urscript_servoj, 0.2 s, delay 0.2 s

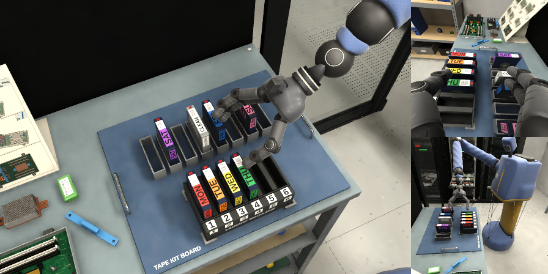R joints 119 9 -124 111 -2 -8 -154, 686 350 169, 19 81 -55, 97 -23 0, 118, tips 0 -71 176, 15 69 178, -15 69 178. Torso joints 600. Base. Camera 322 666 900, 46 -30 -84, -60 -80 -4
servoj([2.0744, 0.1553, -2.1714, 1.9399, -0.0299, -0.1478, -2.6889])
rq_move(58)
set_thumb([0.000, -0.071, 0.176])
set_index([0.015, 0.069, 0.178])
set_middle([-0.015, 0.069, 0.178])
set_torso([0.600])
set_base([0.000, 0.000, 0.0000])

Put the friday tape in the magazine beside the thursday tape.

servoj([2.0339, 0.1807, -2.2078, 1.7838, 0.0035, 0.0047, -2.7493])
rq_move(57)
set_thumb([0.000, -0.072, 0.176])
set_middle([-0.015, 0.070, 0.178])
set_base([0.000, 0.000, -0.0002])
